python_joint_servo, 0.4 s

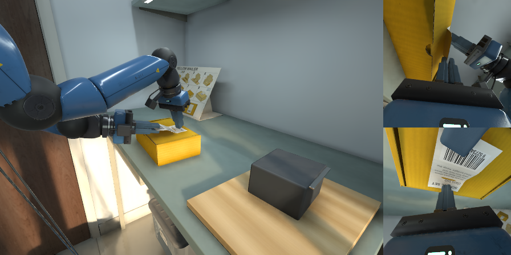R joints -19 19 90 4 -89 -10, 587 -23 87, 30 17 -94, -50 86 0, 0. L joints -50 -9 95 -79 -40 -4, 488 -48 96, 97 -16 -17, 18 0 98, 6. Torso joints 802. Base. Camera 299 -582 298, 49 80 -34, 86 -52 1
right.servo_j([-0.337, 0.339, 1.567, 0.064, -1.561, -0.180])
right.gripper.move(0.000)
left.servo_j([-0.869, -0.150, 1.656, -1.377, -0.703, -0.074])
left.gripper.move(0.006)
torso.move(0.802)
base.move(0.000, 0.000, 0.000)

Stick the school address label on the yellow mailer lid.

right.servo_j([-0.336, 0.340, 1.554, 0.064, -1.553, -0.182])
left.servo_j([-0.898, -0.182, 1.701, -1.366, -0.736, -0.086])
left.gripper.move(0.014)
